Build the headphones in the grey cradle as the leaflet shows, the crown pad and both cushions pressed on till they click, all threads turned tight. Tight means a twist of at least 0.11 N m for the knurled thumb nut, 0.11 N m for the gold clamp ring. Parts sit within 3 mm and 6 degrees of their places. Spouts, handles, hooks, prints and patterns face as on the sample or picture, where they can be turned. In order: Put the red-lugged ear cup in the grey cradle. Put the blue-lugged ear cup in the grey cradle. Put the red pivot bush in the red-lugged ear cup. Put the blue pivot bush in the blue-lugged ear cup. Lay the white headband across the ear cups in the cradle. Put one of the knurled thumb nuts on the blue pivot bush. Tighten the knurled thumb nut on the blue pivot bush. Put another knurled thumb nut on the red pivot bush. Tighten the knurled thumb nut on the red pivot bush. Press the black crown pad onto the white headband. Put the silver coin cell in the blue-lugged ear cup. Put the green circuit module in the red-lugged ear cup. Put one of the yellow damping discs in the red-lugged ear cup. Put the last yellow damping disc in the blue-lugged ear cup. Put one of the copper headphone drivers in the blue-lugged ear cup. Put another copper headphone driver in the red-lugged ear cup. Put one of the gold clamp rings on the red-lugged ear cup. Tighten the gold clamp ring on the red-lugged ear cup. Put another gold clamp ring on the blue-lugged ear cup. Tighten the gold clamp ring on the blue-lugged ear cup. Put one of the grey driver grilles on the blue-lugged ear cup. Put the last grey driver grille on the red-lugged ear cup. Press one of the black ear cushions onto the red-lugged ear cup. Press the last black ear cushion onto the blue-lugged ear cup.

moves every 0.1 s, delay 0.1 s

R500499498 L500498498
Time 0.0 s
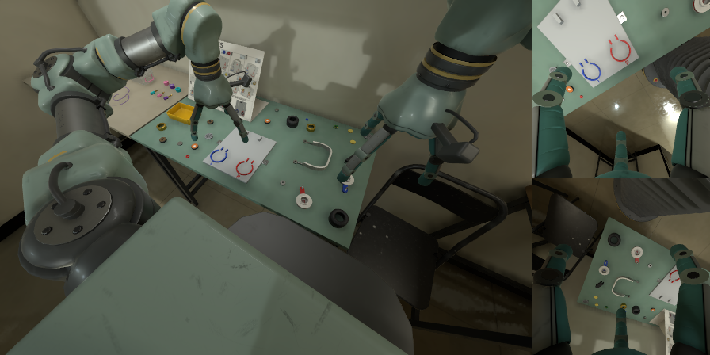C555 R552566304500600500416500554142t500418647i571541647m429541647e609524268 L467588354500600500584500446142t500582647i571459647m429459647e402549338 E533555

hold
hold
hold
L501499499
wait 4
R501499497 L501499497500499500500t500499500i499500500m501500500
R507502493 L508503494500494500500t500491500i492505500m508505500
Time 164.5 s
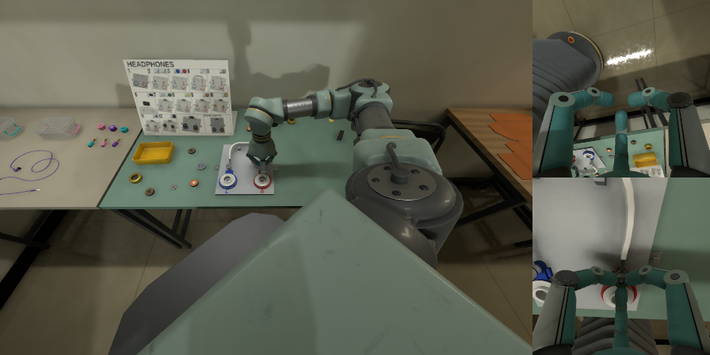C555 R496638357500600500585500448015t500485632i514507632m486508632e566570356 L382598226500600500404500472022t500519633i517490632m483491633e375553157 E459555

R500499499500574500500
R500499499500574500500
R500500499501574500500
R500500499501574500500
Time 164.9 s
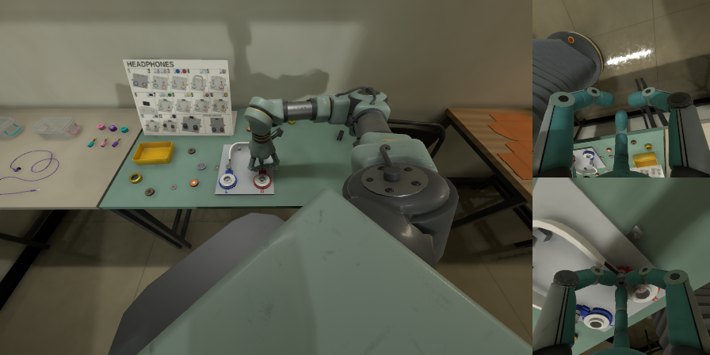C555 R496638357500600500515500401015t500485632i514507632m486508632e566575355 L382597226500600500404500472022t500519633i517490632m483491633e375553157 E459555

R501499499501574500500
R501499499500574501500
R500499500500574501500
R500499500500574500500
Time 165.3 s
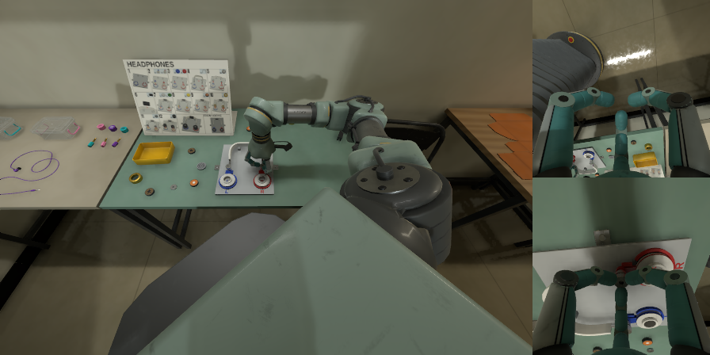C555 R496638357500600500434500425015t500485632i514507632m486508632e566580353 L382597226500600500404500472022t500519633i517490632m483491633e375553157 E459555

R500499500500570500500i495499497m503496497
R501500499500550500500
R501500499t500504498i494498496m505496496
hold
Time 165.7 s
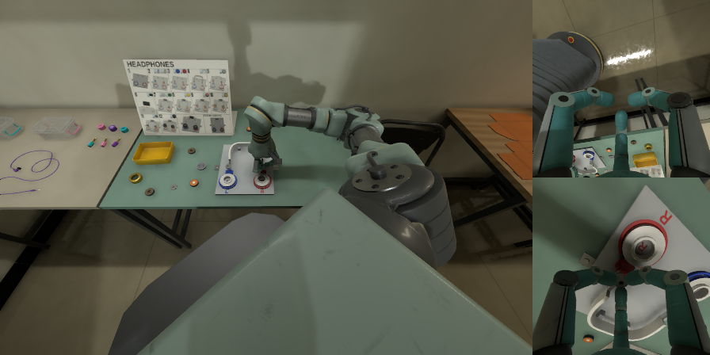C555 R496638357500600500400500495015t500485632i513507632m486507632e565586351 L382597226500600500404500472022t500519633i517490632m483491633e375553157 E459555

R501499500500502500500t500505497i493497495m506495495
hold
hold
R500498499501499500500t500504498i495498497m505496497
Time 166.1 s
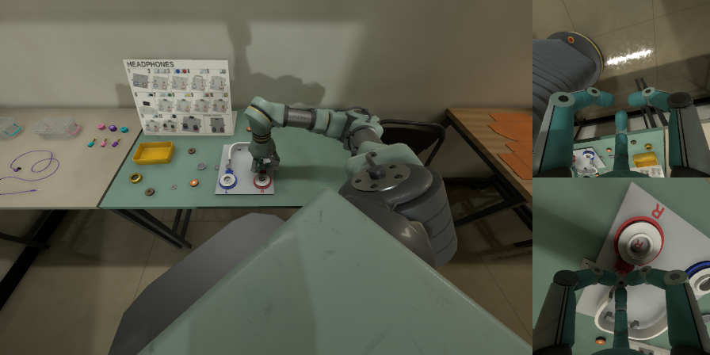C555 R496638357500600500400500503015t500485632i513507632m486507632e565586351 L382597226500600500404500472022t500519633i517490632m483491633e375553157 E459555

R501498499501496500500t500501499i498499499m502499499
R501497499500490500500t500499500i501500500m499500500
R501496500500481500500t500498500i502501500m498501500
R501495500500464500500t500496500i504502500m497502500
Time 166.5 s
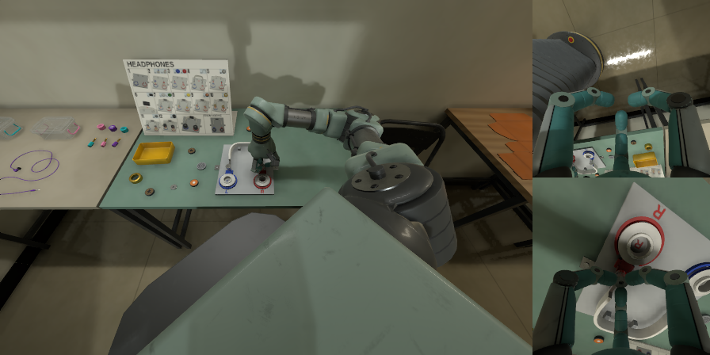C555 R496638357500600501400500499015t500485632i513507632m486507632e565586351 L382597226500600500404500472022t500519633i517490632m483491633e375553157 E459555

R501496499500447500500t500496500i504503500m497502500
R500497500500436500500t500497500
R501498499500432500500m498501501
R501498500500431500500t500499501i501501501m499501501
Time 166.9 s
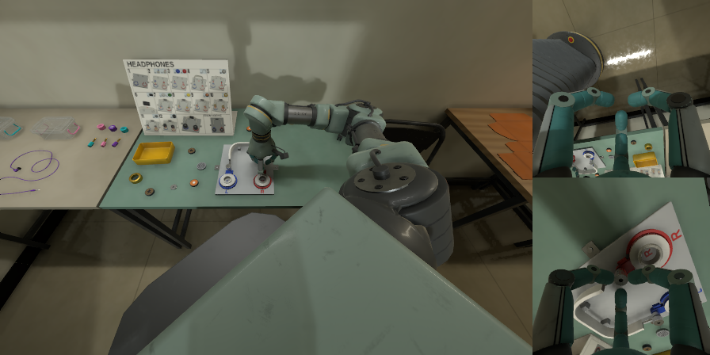C555 R496637357500600501414500449023t500480632i517509632m483509632e566581352 L382597226500600500404500472022t500519633i517490632m483491633e375553157 E459555

R501498499499430500500
R501498499499430500500
R501499499500430500500
R501499500500430500500
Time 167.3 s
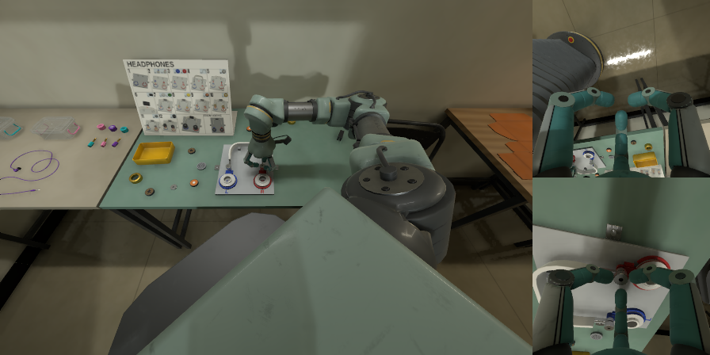C555 R496636357500600500479500402025t500479633i518510633m482510633e566576354 L382597226500600500404500472022t500519633i517490632m483491633e375553157 E459555

R501499499500430500500
R501499500500430500500
R501499499500430500500
R501499499500431500500
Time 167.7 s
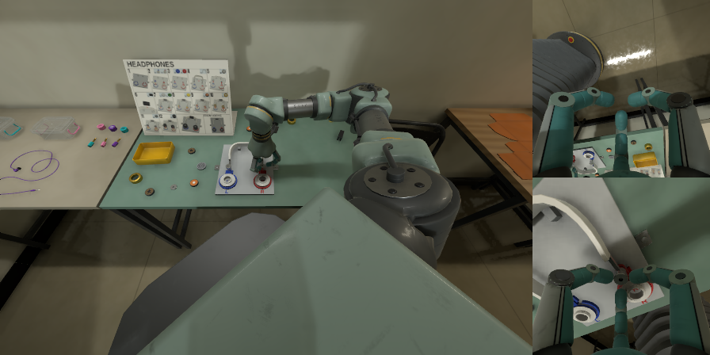C555 R496636357500600500557500418026t500479633i518510633m482510633e566571355 L382597226500600500404500472022t500519633i517490632m483491633e375553157 E459555

R501499499500431500500
R500499500500430500500
R500498500500430500500
R501498500500430500500
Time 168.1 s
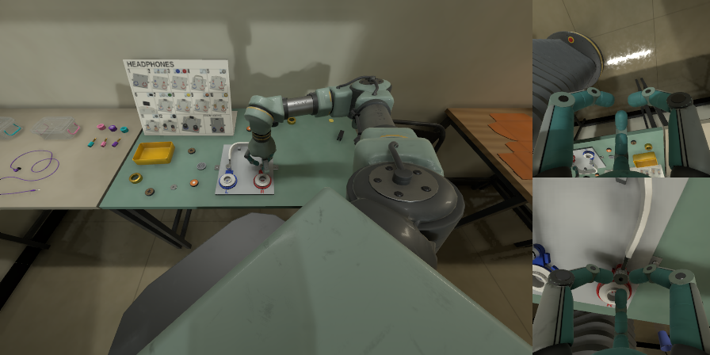C555 R496636357500600500599500485026t500479633i518510633m482510633e565567356 L382597226500600500404500472022t500519633i517490632m483491633e375553157 E459555

R501499499500430500500
R501499499500430500500
R501499499500430500500
R500498500500430500500
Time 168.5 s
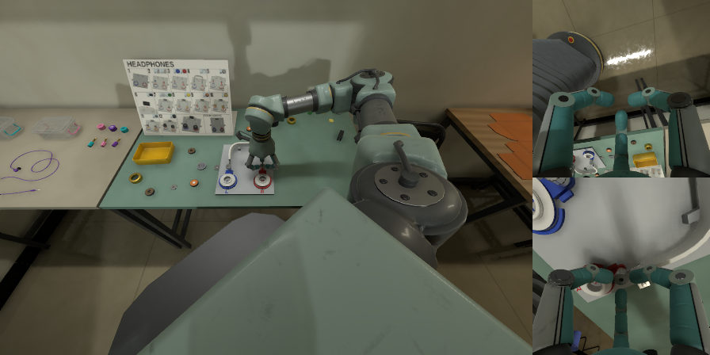C555 R496636357500600500578500563026t500479633i518510633m482510633e565563357 L382597226500600500404500472022t500519633i517490632m483491633e375553157 E459555

R501499500500431499500
R500500500499431499500
R501502499500432499500
R501502499499441500500
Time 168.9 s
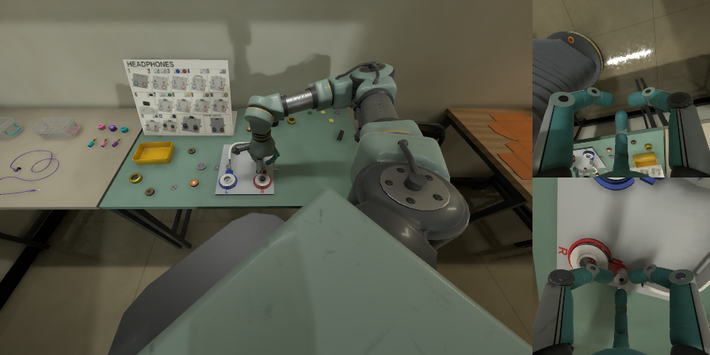C555 R496636357500600501508499600026t500479633i518510633m482510633e564560358 L382597226500600500404500472022t500519633i517490632m483491633e375553157 E459555

R501503499500454500500
R501501500500472500500
hold
hold
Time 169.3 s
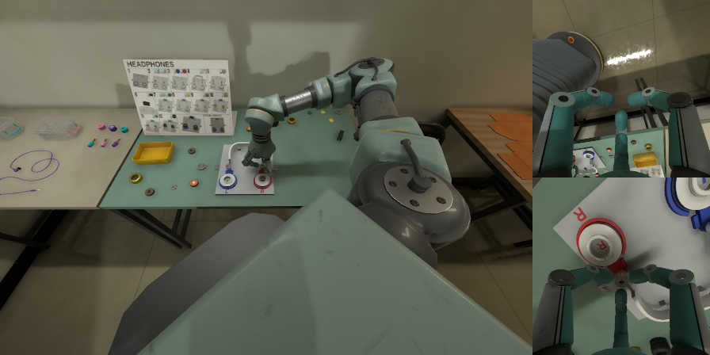C555 R496638357500600500451500587026t500479633i518510633m482510633e563558358 L382597226500600500404500472022t500519633i517490632m483491633e375553157 E459555

hold
hold
R500499499500502500500t500506500i495497500m504498500
R500499499500505500500
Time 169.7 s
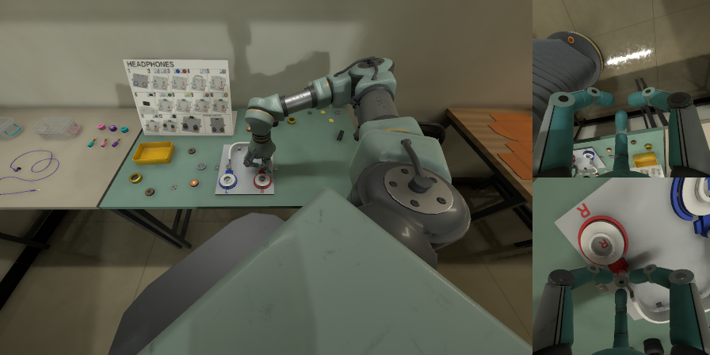C555 R496638357501600501448500585025t500479633i518510633m482510633e563558359 L382597226500600500404500472022t500519633i517490632m483491633e375553157 E459555

R500499499500511500500m505498500
R501499500500519501500t500504500i495497500m505498500
R501499500500532501500t500500499i498499499m502499499
R501500499500546500500t500503497i495498496m504497496
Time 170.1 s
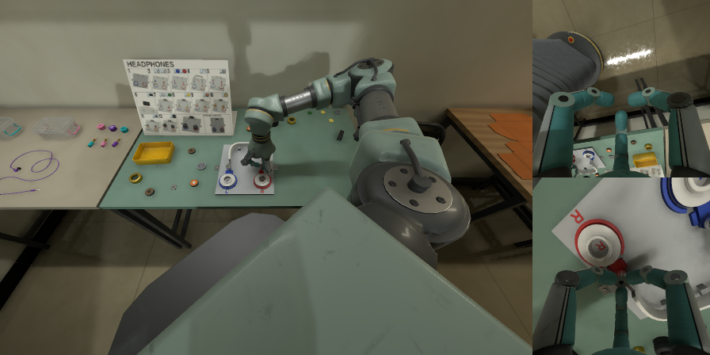C555 R496638357500600500461500592016t500485634i514507634m486509633e563558359 L382598226500600500404500472022t500519633i517490632m483491633e375553157 E459555

R501500499500559500500
R501500499500567500500m503497497
R501499499501572500500
R501499499501573500500
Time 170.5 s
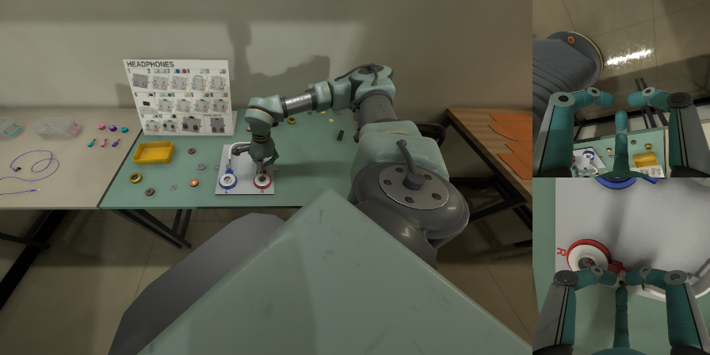C555 R496638357500600500527500596015t500485632i513508632m486508632e564561358 L382598226500600500404500472022t500519633i517490632m483491633e375553157 E459555

R501499499501574500500i496498498
R500499500500574501500
R500499500500574501500e502510498
R500499500500574501500
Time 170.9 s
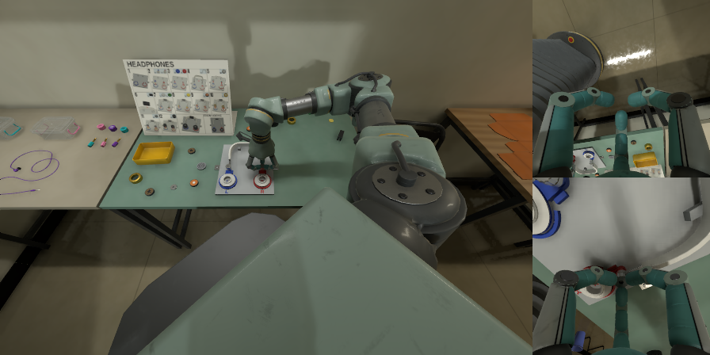C555 R496638357500600500591500541015t500485632i513508632m486508632e565565357 L382597226500600500404500472022t500519633i517490632m483491633e375553157 E459555

R500499500501574500500
R501499499501574500500
R500499499500574500500
R501499499500574500500
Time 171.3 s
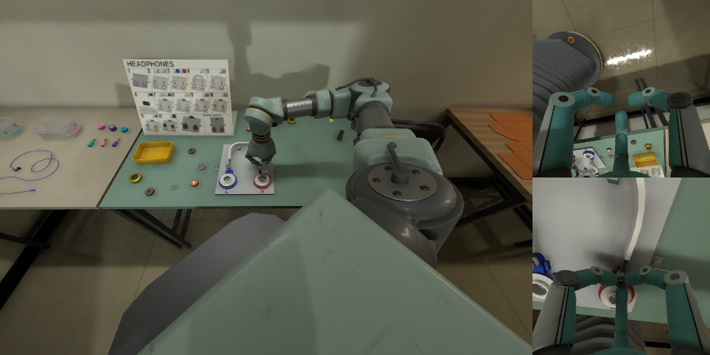C555 R496638357500600500590500457015t500485632i513508632m486508632e565569356 L382597226500600500404500472022t500519633i517490632m483491633e375553157 E459555

R500499499500574500500
R500499499501574500500m503496498
R500500499501574500500
R500500499500574500500i495497497m504495497
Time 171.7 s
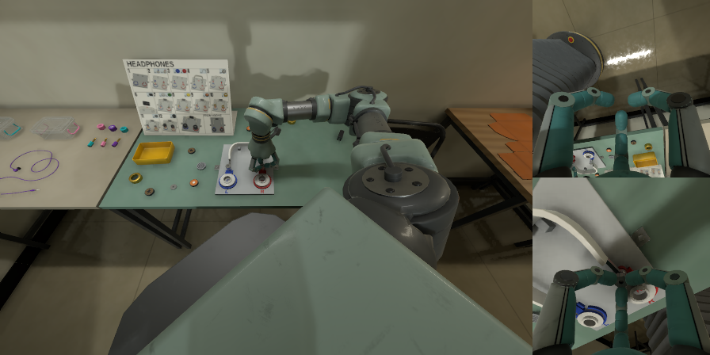C555 R495638357500600500526500403015t500485632i513507632m486508632e566574355 L382597226500600500404500472022t500519633i517490632m483491633e375553157 E459555

R500499499500574500500
R500499499500574500500t500505497i494497496m505495496
R501500500501574500500i493496495
R501500500501574500500
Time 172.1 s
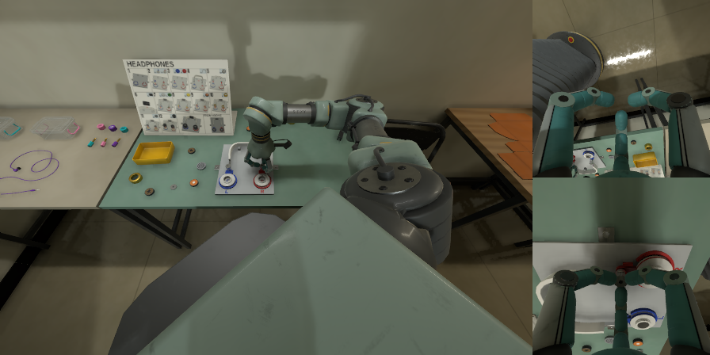C555 R495638357500600500443500418015t500484632i513507632m486507632e565579353 L382597226500600500404500472022t500519633i517490632m483491633e375553157 E459555

R500499499501574500500
R500499499500570501500
R500499499500550501500
hold
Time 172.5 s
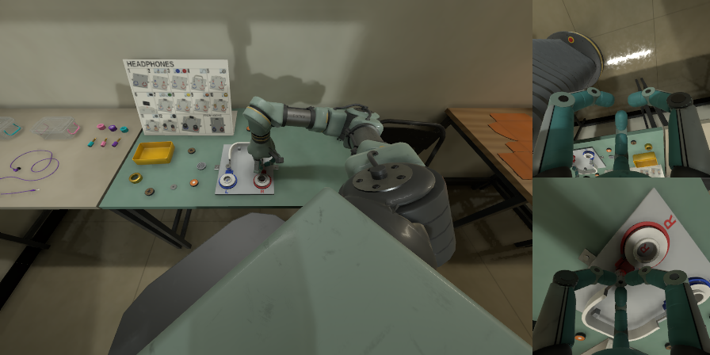C555 R495638357500600500401500488015t500484632i513507632m486507632e565585351 L382597226500600500404500472022t500519633i517490632m483491633e375553157 E459555

R501499499500509500500
hold
hold
R500498500500498500500t500504498i495497497m505496497
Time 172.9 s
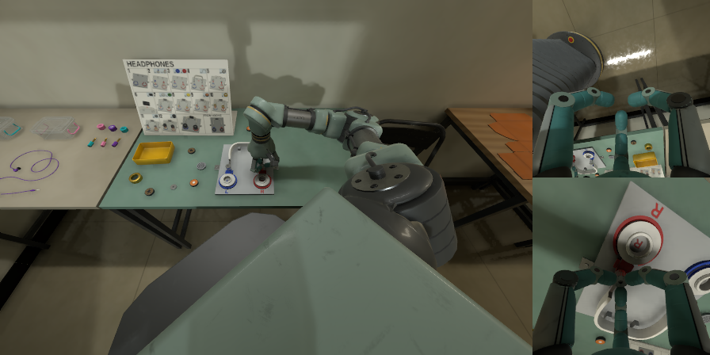C555 R495638357500600500400500503015t500484632i513507632m486507632e565587351 L382597226500600500404500472022t500519633i517490632m483491633e375553157 E459555

R501498500500496500500t500502499i498499499m502499499
R501497500500490500500t500499500i501500500m499500500
R501496500500481500500t500498500i502501500m498501500
R501495499500464500500t500496500i504502500m497502500
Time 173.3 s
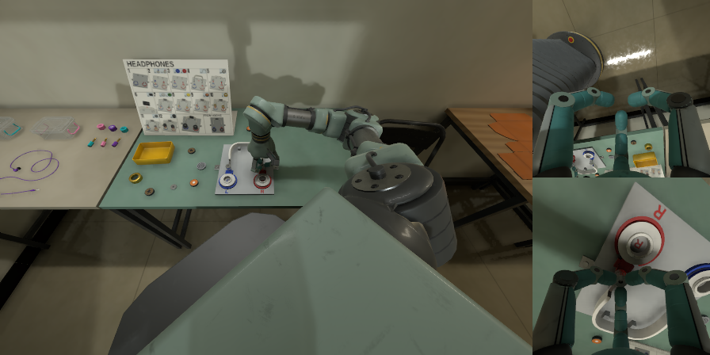C555 R495637357500600500400500496015t500484632i513507632m486507632e565586351 L382597226500600500404500472022t500519633i517490632m483491633e375553157 E459555

R501495499500447500500t500496500i505503500m497502500
R502496499500436500500t500497500m497502500
R502498500500432500500
R502499500500431500500
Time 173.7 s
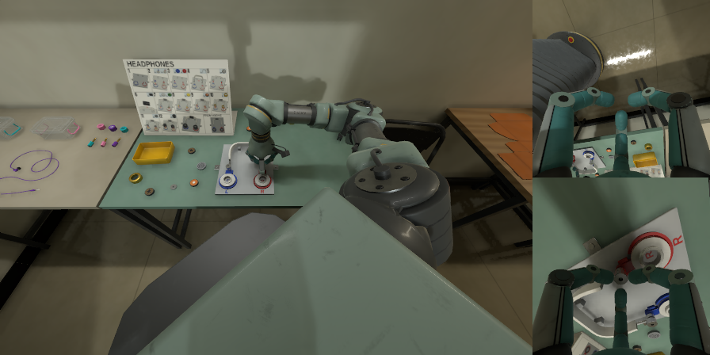C555 R496636357500600500420501440024t500480632i518510632m483509632e566581352 L382597226500600500404500472022t500519633i517490632m483491633e375553157 E459555

R501499499499430500500
R501498499499430500500
R501498499500430500500
R501499499500431500500
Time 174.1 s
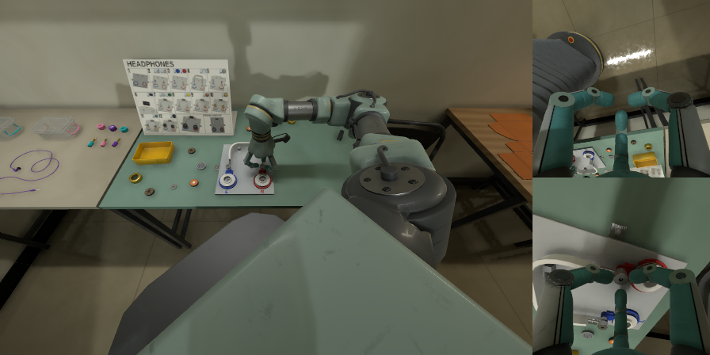C555 R496636357500600500489500401026t500479632i518510632m482510632e566576354 L382597226500600500404500472022t500519633i517490632m483491633e375553157 E459555

R500499499500430500500
R500499500500430500500
R501499500500430500500
R501499500500431500500
